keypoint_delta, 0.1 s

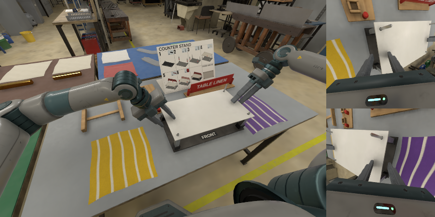R 384 442 479, -50 85 -17, 80 53 27, 54. L 17 442 355, 50 85 17, 80 -53 28, 54. Base. Camera 554, 0 72 70, 100 0 0

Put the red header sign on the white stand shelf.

R505494501 L493491497499500501499500501 B500500500
